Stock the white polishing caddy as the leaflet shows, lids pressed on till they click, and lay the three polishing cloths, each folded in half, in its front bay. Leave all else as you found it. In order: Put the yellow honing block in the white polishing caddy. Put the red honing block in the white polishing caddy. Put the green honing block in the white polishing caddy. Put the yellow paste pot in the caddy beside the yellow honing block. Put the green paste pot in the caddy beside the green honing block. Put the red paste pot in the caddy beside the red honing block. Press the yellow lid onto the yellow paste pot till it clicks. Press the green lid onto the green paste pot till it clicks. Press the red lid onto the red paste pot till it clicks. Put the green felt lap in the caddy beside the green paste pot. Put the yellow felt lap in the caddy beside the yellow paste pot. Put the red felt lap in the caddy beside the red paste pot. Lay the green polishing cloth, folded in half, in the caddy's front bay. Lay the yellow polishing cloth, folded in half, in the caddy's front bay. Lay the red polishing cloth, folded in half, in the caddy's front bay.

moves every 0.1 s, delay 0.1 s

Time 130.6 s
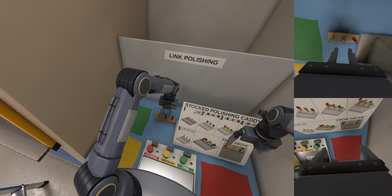C547 R607636300500600501594500467110e581536238 L534667374499600500594501467032e489564326

L501519503501500499497
L499512500
hold
hold
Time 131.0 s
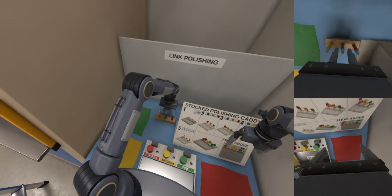C547 R607636300500600501594500467110e581536238 L535675377500600500594500467029e492570330

hold
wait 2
L499501499
L499503499
L499506499
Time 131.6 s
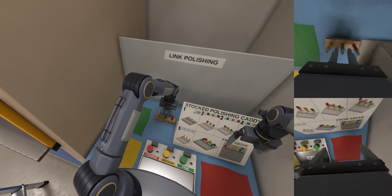C547 R607636300500600500594500467110e581536238 L535675377500600500594500467029e492571330

L499508500
L498510500
L498512500
L499511499
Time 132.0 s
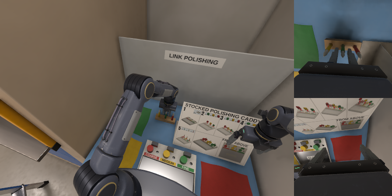C547 R607636300500600500594500467110e581536238 L535679377500600500594500467029e492572331

L499509499
L499506499
L499504499
L499502499
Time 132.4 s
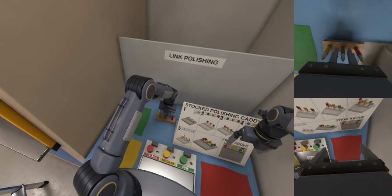C547 R607636300500600500594500467110e581536238 L535683377500600500594500467029e493575332

hold
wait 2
L499499500500500500471
hold
hold
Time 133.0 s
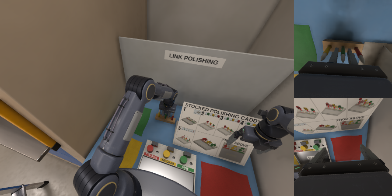C547 R607636300500600500594500467110e581536238 L535683377500600500594500467029e494575332

hold
hold
hold
hold
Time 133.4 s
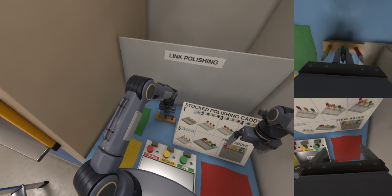C547 R607636300500600500594500467110e581536238 L535683377500600500594500467013e494575332

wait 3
L499495499
L499490499
L499481499
L499473498
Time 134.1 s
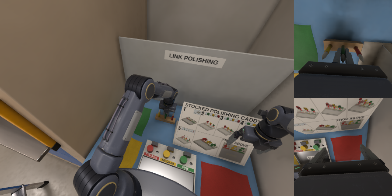C547 R607636300500600500594500467110e581536238 L535682377500600500594500467013e493574331

L499466496
L498465491
L495473479
L492485468
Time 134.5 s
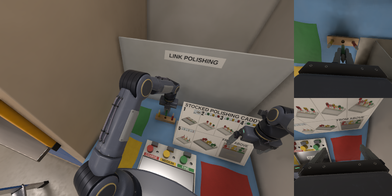C547 R607636300500600500594500467110e581536238 L534668374500600500594500467013e490566327

L490494461
L491498461
L491499460
L491499460
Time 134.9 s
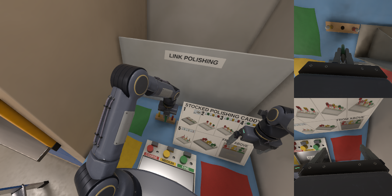C547 R607636300500600500594500467110e581536239 L531665359500600500594500467013e487556320

L493498459
L496499460
L500499459
L503499460
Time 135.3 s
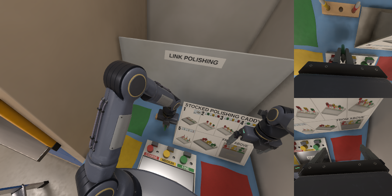C547 R607636300500600500594500467110e581536239 L529665343500600500594500467013e485550312

L508499460
L512499462
L516499463
L519499464
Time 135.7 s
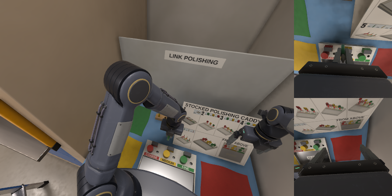C547 R607636300500600500594500467110e581536239 L532665328500600500594500467013e488546305

L520500466
L521500467
L523500468
L526499469
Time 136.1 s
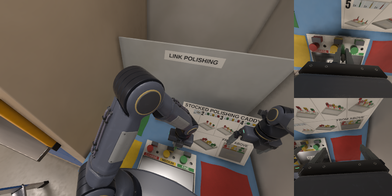C547 R607636300500600500594500467110e581536239 L542665312500600500594500467013e494545297

L529500473
L532501477
L534503481
L532506484
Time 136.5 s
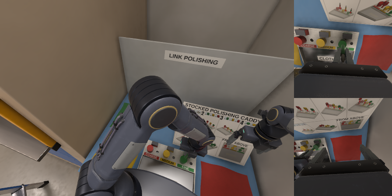C547 R607636300500600500594500467110e581536239 L554666302499600500594501467013e503548291

L522514489
L510521494
L503520498
L500513500
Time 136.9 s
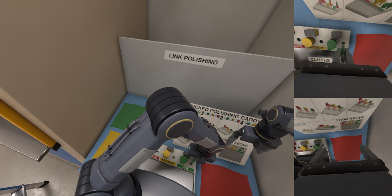C547 R607636301500600500594500467110e581536239 L563672298499600500594501467013e512554289

L499506500
hold
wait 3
L498500500
L498501500
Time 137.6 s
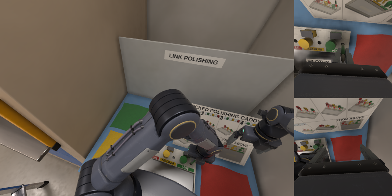C547 R607636300500600501594500467110e581536239 L563675298500600500594500467013e514556289

L498503500
L498504499
L498505499
L499505499
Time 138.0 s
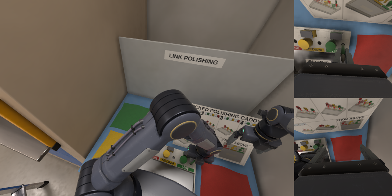C547 R607636300500600500594500467110e581536239 L562676298500600500594500467013e514556289

L499505500
L499505500
L499504500
L499504499
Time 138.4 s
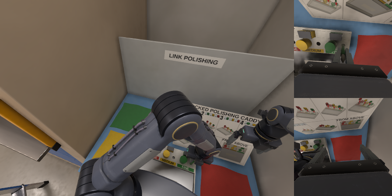C547 R607636300500600500594500467110e581536239 L562678298500600500594500467013e515558290

L499504499
L499505499
L499505500
L499505500
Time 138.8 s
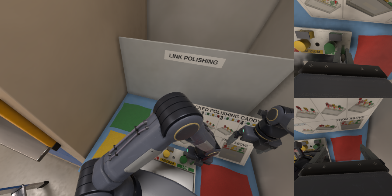C547 R607636300500600500594500467110e581536239 L562681298500600500594500467013e517559290

L499503499
L499501499
hold
hold
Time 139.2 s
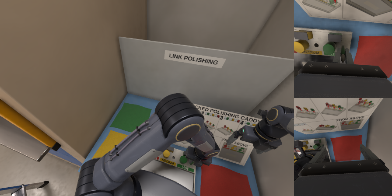C547 R607636300500600501594500467110e581536239 L562682298500600500594500467013e518560290

L499500499500500500510
L499500499500500500509
hold
hold
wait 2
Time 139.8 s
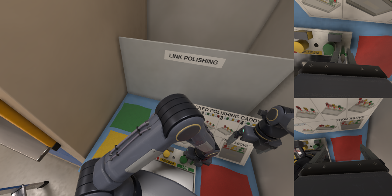C547 R607636300500600500594500467110e581536239 L563682298500600500594500467022e518560290

L498497500
L498493500
L499485500
L499475499
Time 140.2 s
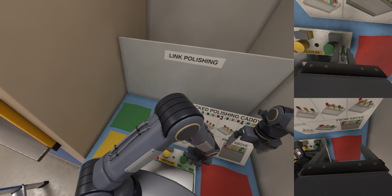C547 R607636300500600500594500467110e581536239 L562682298500600500594500467022e517559290

L499467499500500500503
L498460499
L493464505
L483474515
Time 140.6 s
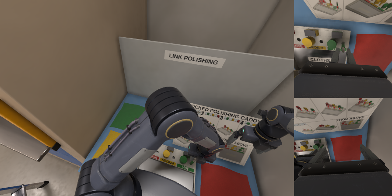C547 R607636300500600500594500467110e581536239 L562669298500600500594500467022e510552288

L473487524500500500500
L469495527
L467499528
L467501528
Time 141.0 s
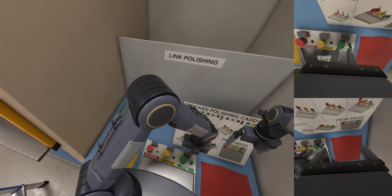C547 R607636301500600500594500467110e581536239 L553662307500600500594500467025e501547292

L467501529500500500503
L468501529
L470501530
L472501532501500500500
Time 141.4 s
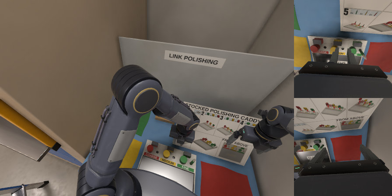C547 R607636300500600501594501467110e581536239 L540662319500600500594500467028e492545299

L474501534
L476501537
L480501538
L483501538
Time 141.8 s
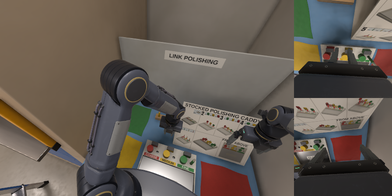C547 R607636300500600501594500467110e581536239 L530663333500600500594500467028e485546306

L484502539
L486501539
L486501540
L487501540
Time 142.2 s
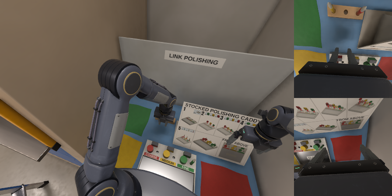C547 R607636300500600501594500467110e581536239 L524664350500600500594500467028e482549314

L490502540500500500503
L495503542
L501504541
L506505541
